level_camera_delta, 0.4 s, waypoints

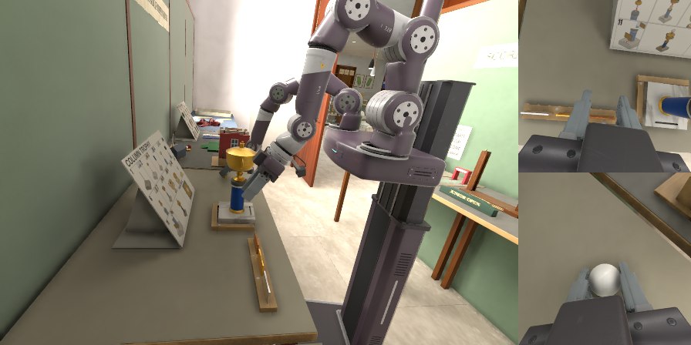R -130 449 1237, -61 75 25, 38 0 93, 41. L 0 281 636, -53 85 -4, -7 0 100, 38. Base. Camera 484, 4 33 94, 99 -11 0

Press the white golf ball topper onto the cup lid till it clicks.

R521393410500482500490 L500500500
